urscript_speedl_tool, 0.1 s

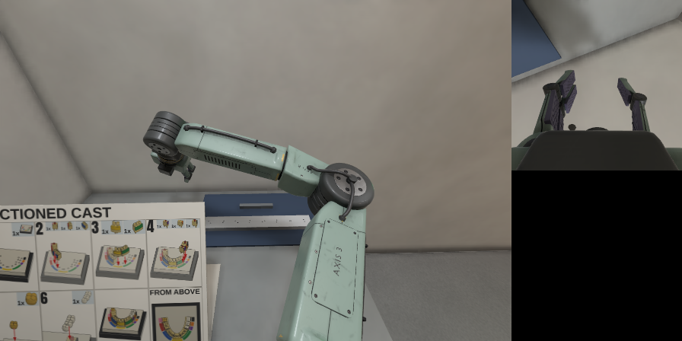R -252 344 535, -28 75 60, -92 -40 6, 70. Base. Camera 518, 0 54 84, 100 0 0

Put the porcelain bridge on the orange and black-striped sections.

halt
